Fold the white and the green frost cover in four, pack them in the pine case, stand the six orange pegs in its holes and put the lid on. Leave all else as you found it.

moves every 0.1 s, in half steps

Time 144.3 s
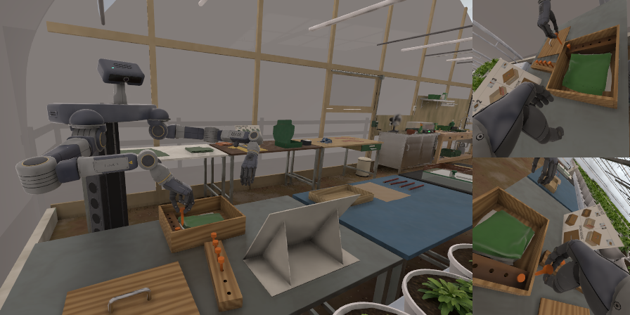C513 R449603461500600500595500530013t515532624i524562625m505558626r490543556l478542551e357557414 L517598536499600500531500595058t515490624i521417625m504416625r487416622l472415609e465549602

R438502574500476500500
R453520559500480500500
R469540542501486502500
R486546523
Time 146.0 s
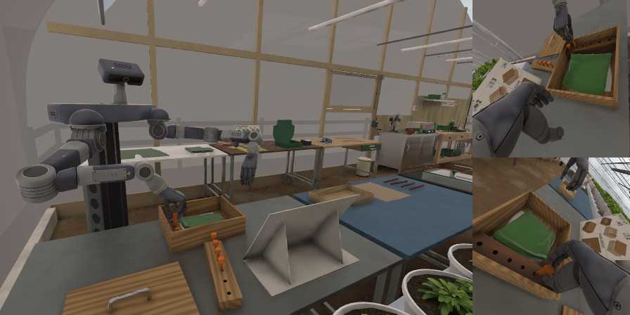C513 R441616472500600500591500542013t515532624i524562625m505558626r490543556l478542551e353564416 L517598536499600500531500595058t515490624i521417625m504416625r487416622l472415609e465549602

R498518501
R498524501
R499526502
R499526504
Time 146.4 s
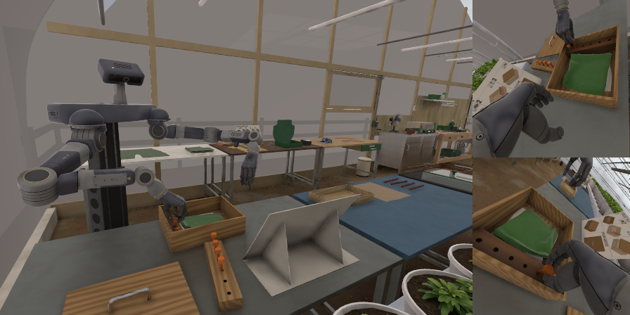C513 R441622472500600500591500542013t515532624i524562625m505558626r490543556l478542551e353567417 L517598536499600500531500595058t515490624i521417625m504416625r487416622l472415609e465549602

R501522504
R501514504
R499508502
hold
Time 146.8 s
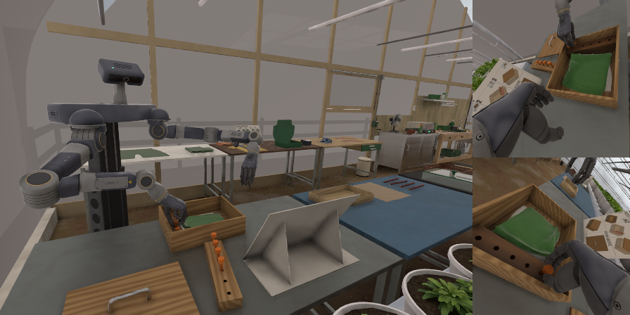C513 R441625472499600500591501542013t515532624i524562625m505558626r490543556l478542551e353569418 L517598536499600500531500595058t515490624i521417625m504416625r487416622l472415609e465549602

hold
hold
Rt500506499i499496499m500497499
R501498502t500499500i500499500m500499500
R503496503t500499500i500502500m500501500
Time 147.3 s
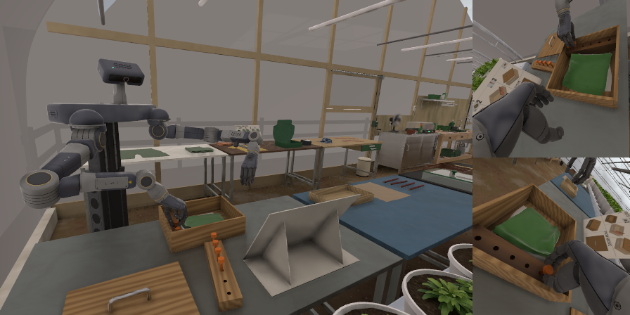C513 R442625473500600500591501542015t515530625i524563625m505559626r490543556l478542551e353569418 L517598536499600500531500595058t515490624i521417625m504416625r487416622l472415609e465549602

R505490503t500498500i500503500m500503500
R506470498t500497500i500504500m500504500
R510454491500502500500t500493500i500508500m500511500r500499502l500499501
R532460466499508502500t500492500i500506500m500511500r500496503l500500503e526468490
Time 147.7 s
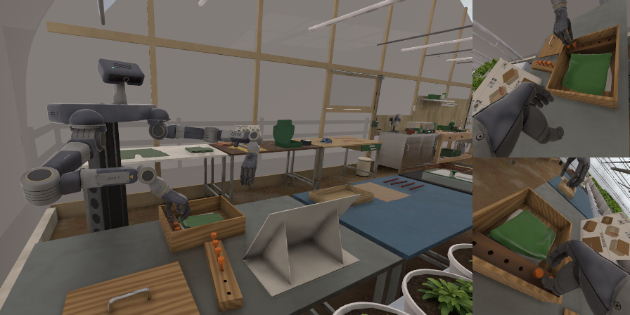C513 R444619472500600500591500541024t515527625i524568625m506564626r490543556l478542551e355567417 L517598536499600500531500595058t515490624i521417625m504416625r487416622l472415609e465549602

R556476440499516504500t500495500r500499505l500499504e540470495
R568490426500520506500r500499503l501497504
R573496421498520507500m501500500r500501505l501498505
R573498421498520507500
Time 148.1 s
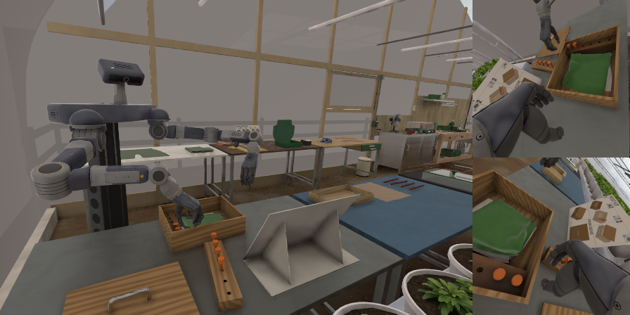C513 R460616454494600499596506527035t515521625i524571625m506572626r490541563l479539557e364562417 L517598536499600500531500595058t515490624i521417625m504416625r487416622l472415609e465549602

R572498423498520507500r500501503e559484510
R571500421498520507500r500500502l500500502e562482513
R571500421498520507500l500500501e568486520
R573500421498522507500e568486526
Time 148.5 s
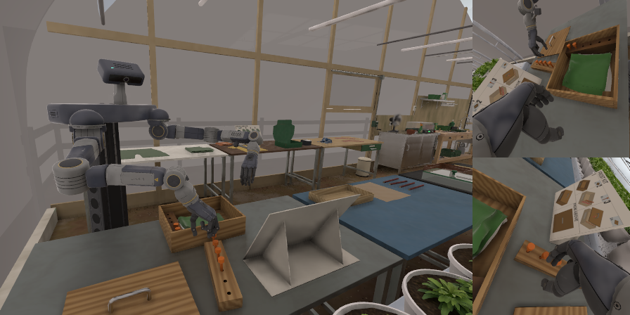C513 R476616437488599500599512512035t515521625i524571625m507571626r490541565l478539560e378558420 L517598536499600500531500595058t515490624i521417625m504416625r487416622l472415609e465549602

R571500421497522505500r500499501
R568502424497520505500
R561504430497518505500
R542518452497512503500
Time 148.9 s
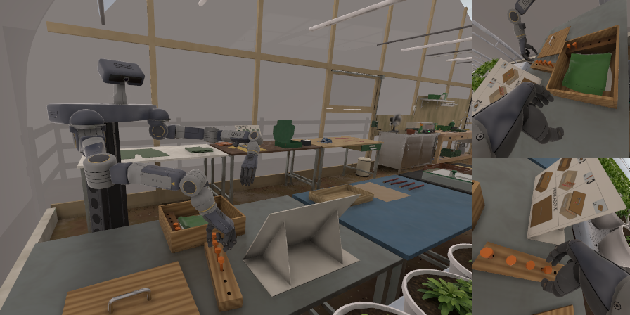C513 R489616422484599501599516499035t515521625i524571625m507571626r490540566l479539560e394556429 L517598536499600500531500595058t515490624i521417625m504416625r487416622l472415609e465549602

R522532475498506501500
R505526488498504501500
R498510494
hold
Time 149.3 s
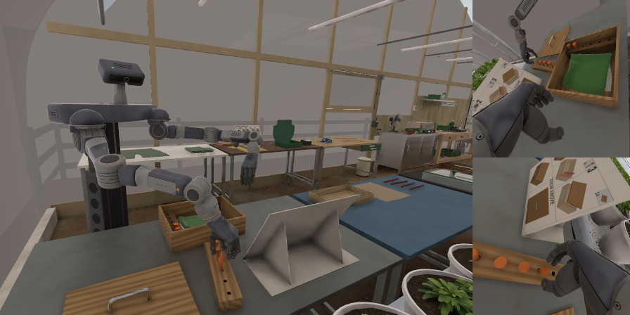C513 R493621419483598501598517495035t515521625i524571625m507571626r490540566l479539560e400558433 L517598536499600500531500595058t515490624i521417625m504416625r487416622l472415609e465549602

hold
R496510499t500503500i500497500m500496500
R495520497t500506500i500495500m500494500
R495524497i500495500m500494499
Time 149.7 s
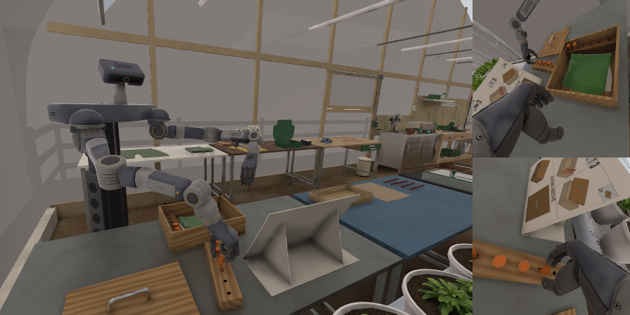C513 R493624418483599501598517495029t515524625i524569625m507568626r490540566l479539560e400559434 L517598536499600500531500595058t515490624i521417625m504416625r487416622l472415609e465549602

R496522499t500505500i500495500m500494499
R497514503t500505500i500495500m500494500
Rt500505500i500495500
Rt500505500i500495500m500495500
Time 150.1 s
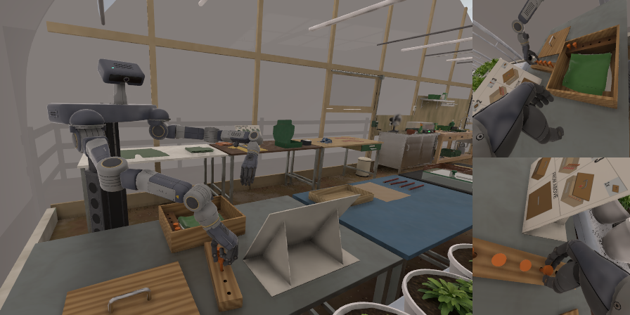C513 R493627418483599501598517495017t515530625i524563626m507561626r490540566l479539560e400561435 L517598536499600500531500595058t515490624i521417625m504416625r487416622l472415609e465549602

Rt500500499i499500500m500494500
Rt501506498i499497499m500497499
Rt501512496i499495498m499496497r500500497l500500498
Rl501500497
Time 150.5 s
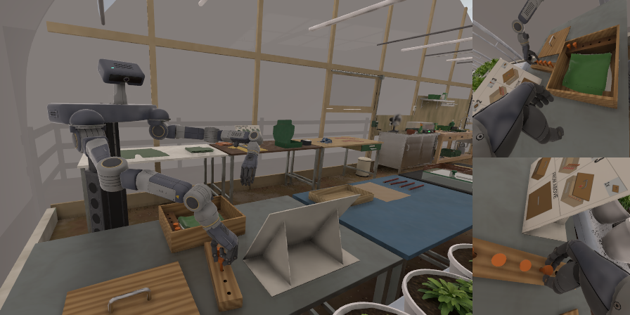C513 R493627418483599501598517495015t515531624i524563626m506559625r490540564l478539558e400561435 L517598536499600500531500595058t515490624i521417625m504416625r487416622l472415609e465549602

R496494501i499494498r500500497
R496476501t501510498m500497499r500500497l501501497
R496452501e500474492
R496430501r500500497l500500498e499462488
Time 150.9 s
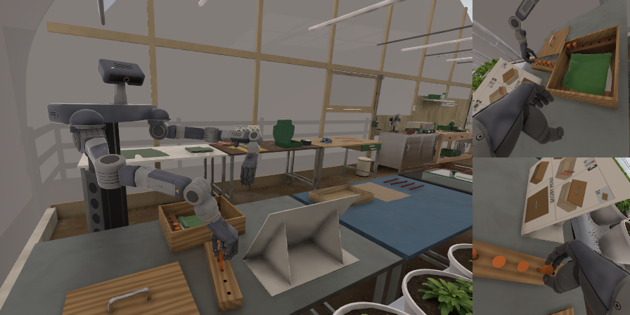C513 R493620418483599501598517495015t515531624i524563626m506559625r491540561l479540555e400558433 L517598536499600500531500595058t515490624i521417625m504416625r487416622l472415609e465549602

R494420502i499493498r500500497l500500498e497460488
R490418509500498500500
R479424521500494500500t501511497r500501497l500501498
R458450543500490500500m500496498l500501498
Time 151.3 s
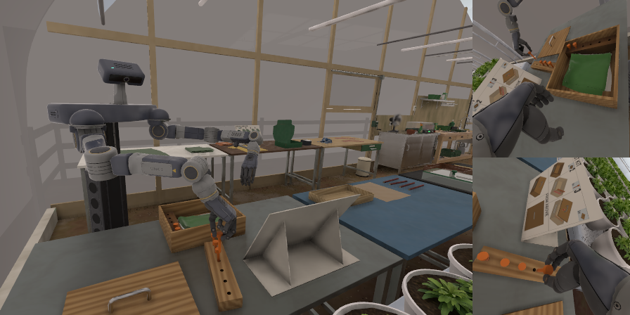C513 R490604421483599500599517498014t515531624i524563626m506559625r491541558l479540553e396550428 L517598536499600500531500595058t515490624i521417625m504416625r487416622l472415609e465549602

R439480563500486500500t501512497i498492498e445494462
R430496574500484500500t501513496m500495498r499501499l500501499
R428498577502484499500t501514496i498491497
R430500576502484501500r499502499e455508480
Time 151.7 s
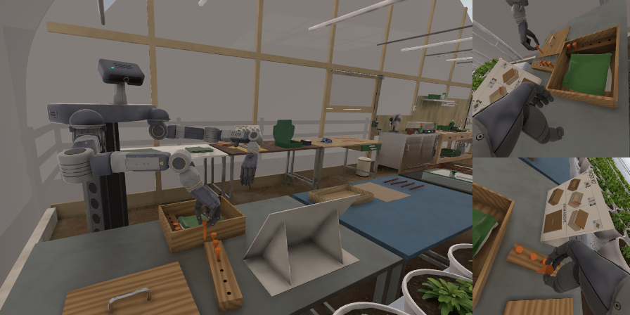C513 R475603437484599498598516510014t514532624i524563626m506559625r490542556l478542551e382550420 L517598536499600500531500595058t515490624i521417625m504416625r487416622l472415609e465549602

R430502576501482502500e462502484
R430500576501482502500e463502486
R430498576501484502500e468502489
R430498576500484500500e473500491
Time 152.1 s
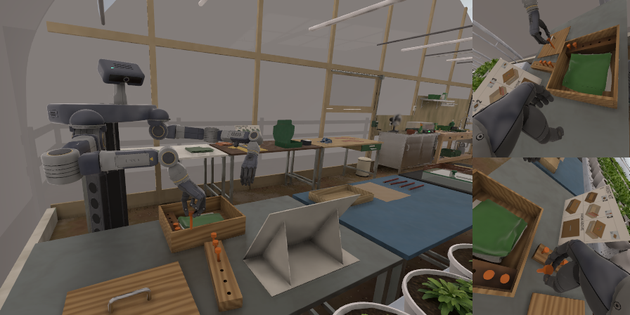C513 R460603454483598495596517522014t514532624i524563626m506559625r490543556l478542551e373550417 L517598536499600500531500595058t515490624i521417625m504416625r487416622l472415609e465549602

R430500576502482499500e473504493
R430500576502482501500e480504495
R430500576501484502500e486498496
R432500574500484500500
